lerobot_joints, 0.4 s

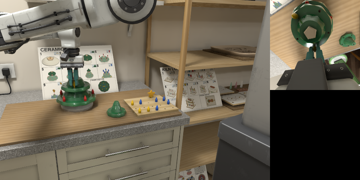R joints -59 76 94 102 -76 -88 -20, 767 38 153, 0 0 -100, -40 -92 0, 12. Torso joints 594. Base. Camera -157 291 450, 80 -50 -34, -52 -85 2
{"j1.pos": -58.6, "j2.pos": 76.4, "j3.pos": 94.5, "j4.pos": 102.1, "j5.pos": -75.6, "j6.pos": -88.3, "j7.pos": -20.5, "grip.pos": 13, "t1.pos": 594.1, "forward.pos": 0.0, "left.pos": 0.0, "turn_left.pos": 0.0}

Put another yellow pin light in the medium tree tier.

{"j1.pos": -58.6, "j2.pos": 75.3, "j3.pos": 95.5, "j4.pos": 101.3, "j5.pos": -74.2, "j6.pos": -87.4, "j7.pos": -20.0, "grip.pos": 11, "t1.pos": 594.1, "forward.pos": 0.2, "left.pos": 0.1, "turn_left.pos": 0.0}
